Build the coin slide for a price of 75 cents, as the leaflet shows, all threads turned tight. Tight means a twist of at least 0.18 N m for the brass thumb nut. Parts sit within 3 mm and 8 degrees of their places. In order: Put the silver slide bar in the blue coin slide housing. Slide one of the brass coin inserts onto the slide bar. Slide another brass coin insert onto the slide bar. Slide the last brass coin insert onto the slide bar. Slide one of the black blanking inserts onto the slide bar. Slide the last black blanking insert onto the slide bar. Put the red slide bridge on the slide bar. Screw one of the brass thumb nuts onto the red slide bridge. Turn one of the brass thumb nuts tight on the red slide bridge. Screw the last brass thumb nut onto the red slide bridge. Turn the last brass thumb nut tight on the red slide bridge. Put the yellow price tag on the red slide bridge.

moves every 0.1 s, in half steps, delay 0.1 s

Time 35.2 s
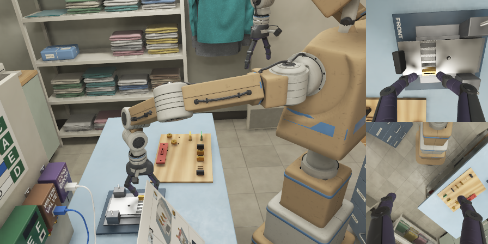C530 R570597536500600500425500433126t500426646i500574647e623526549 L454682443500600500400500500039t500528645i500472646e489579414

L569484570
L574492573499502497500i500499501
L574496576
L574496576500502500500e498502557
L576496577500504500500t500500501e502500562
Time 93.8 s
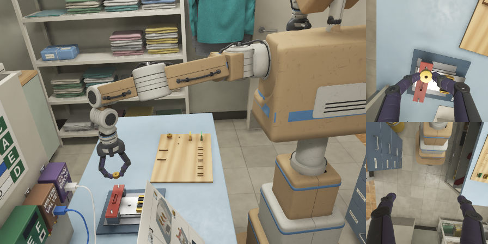C530 R613597555500600500400500490126t500426646i500574647e663527535 L430666450500600500597500526019t500516645i500481646e475572431

hold
L504496498499500502500
hold
hold
hold
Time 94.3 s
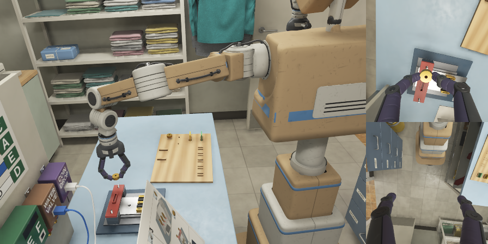C530 R613597555500600500400500490126t500426646i500574647e663527535 L430667450500600499596500526019t500516645i500481646e475573431

L503504499
L504512498
L506514499
L506514499
L503514499503500499500
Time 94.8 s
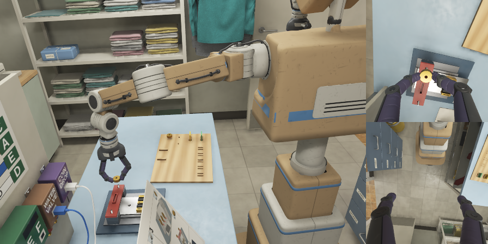C530 R613597556500600500400500490126t500426646i500574647e663526535 L431670450500600499597500526019t500516645i500481646e475574432

L501514498
L504510498
L504506498
L504504498
L503506499
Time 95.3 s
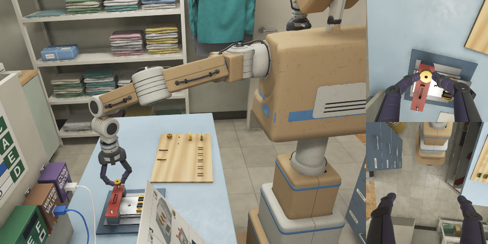C530 R613597556500600500400500490126t500426646i500574647e663526535 L431674450500600500596500526019t500516645i500481646e475576433

L503506499
L503504499
hold
hold
L501496498500524500500
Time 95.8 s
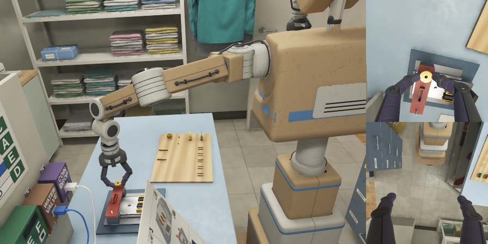C530 R613597555500600500400500490126t500426646i500574647e663526535 L431676450500600500596500526019t500516645i500481646e474577433

L501496498500550500500
L502496497500576500500
L502496497500596500500
L502496497500606500500
L501496498500606500500
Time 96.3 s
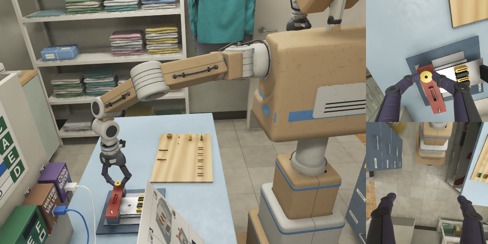C530 R613598556500600500400500490126t500426646i500574647e663527535 L431676450500600500593500464019t500516645i500481646e473573435

L501496498500608500500e494490513
L502496497502606501500
L502496497502606501500
L501496498500604500500
L501496498498606499500
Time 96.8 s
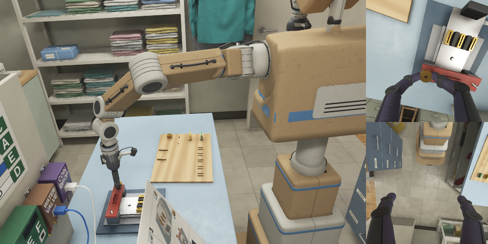C530 R613597555500600500400500490126t500426646i500574647e663527535 L430676450500600501530501404019t500516645i500481646e472568438

L501496498500606500500
L503496499499608502500
L503496499499606502500
L501496498500604500500
L501496498502606501500
